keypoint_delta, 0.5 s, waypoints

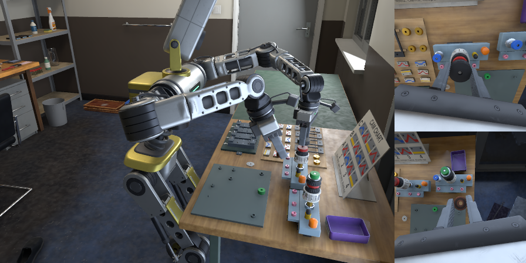R 226 423 760, 47 88 -3, -5 0 -100, 25. L 379 520 1018, 0 100 0, -53 0 -85, 40. Base. Camera 703, -1 43 90, 100 2 0

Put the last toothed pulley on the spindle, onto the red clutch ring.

R501500500499500488500500512 L502505501505500509495500492 B500500500
